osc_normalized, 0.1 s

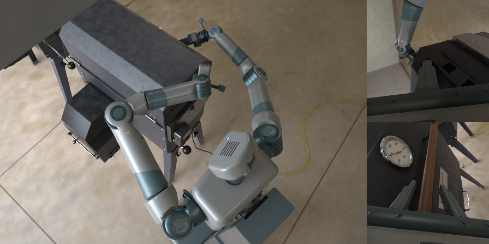R 855 -395 1111, 60 63 -48, 13 -68 -72, 64. L 524 -307 1287, 53 -59 -60, -40 45 -80, 0. Camera -14 303 2349, 33 -30 -90, -65 -76 2

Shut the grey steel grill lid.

[0.000, 0.002, -0.002, 0.000, 0.000, 0.001, 0.00, -0.010, 0.005, 0.012, 0.000, 0.002, 0.007, 0.83]
